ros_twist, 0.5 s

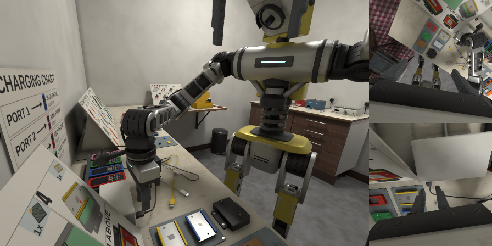R 545 -132 66, 0 -1 -100, -24 -97 0, 26. L 449 57 447, 0 0 -100, 0 -100 0, 110. Base. Camera 736 181 380, -71 -65 -28, -68 73 2

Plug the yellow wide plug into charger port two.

right_twist: {linear: {x: -0.101, y: 0.006, z: -0.002}, angular: {x: 0.01, y: 0.00, z: 1.36}}
right_gripper: {position: 0.026}
left_twist: {linear: {x: 0.000, y: 0.000, z: 0.000}, angular: {x: 0.00, y: 0.00, z: 0.00}}
left_gripper: {position: 0.110}
cmd_vel: {linear: {x: 0.000, y: 0.000}, angular: {z: 0.000}}
